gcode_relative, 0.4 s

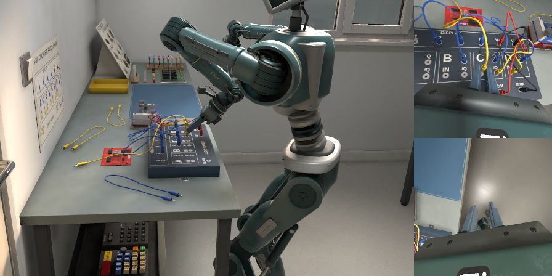R 387 -430 186, 13 -10 -99, -57 -82 1, 26. L 356 47 90, 69 18 -70, 26 -97 0, 9. Base. Camera -238 1402 628, 34 -87 -36, -93 -38 4

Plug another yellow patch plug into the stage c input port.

T2 G91 G1 X-2.0 Y-1.3 Z-9.0 A0.0 B0.0 C0.0 S0.3
